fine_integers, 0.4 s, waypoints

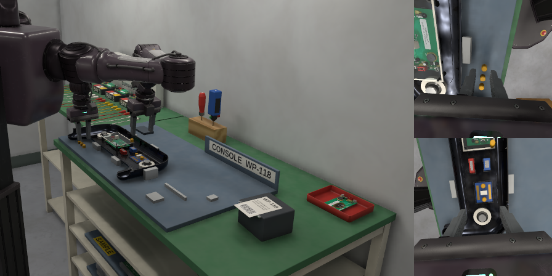R 333 -301 145, 10 14 -98, 81 -58 0, 62. L 384 -25 61, 0 -1 -100, -81 58 0, 26. Base. Camera -1024 -943 664, 90 26 -34, 29 -95 4
33284,-30077,14471,-27156,-13951,-2369,6179,38395,-2454,6114,14306,-27928,108,2585,0,0,0

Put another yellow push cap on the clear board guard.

33291,-30077,14461,-27157,-13952,-2365,6179,38153,-2348,2965,14335,-27985,2,2585,-7,-17,3
